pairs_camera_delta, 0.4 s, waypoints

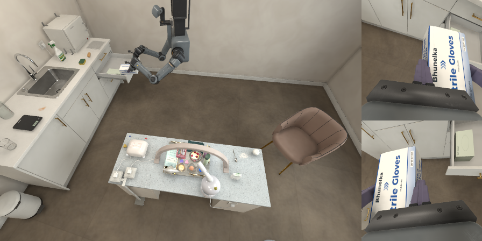R -634 -709 2024, -64 58 51, -12 -73 67, 0. L -632 -593 1943, -64 31 70, 9 -88 48, 0. Base. Camera 2246, 0 -58 -82

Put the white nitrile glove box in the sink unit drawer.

R: position x=+30 y=-62 z=+42 rotation rx=+0.0 ry=+5.6 rz=+8.9 grip=+1 | L: position x=+5 y=-72 z=+49 rotation rx=+0.9 ry=+6.5 rz=+9.5 | base forward=+0 left=+0 turn_left=+0.0
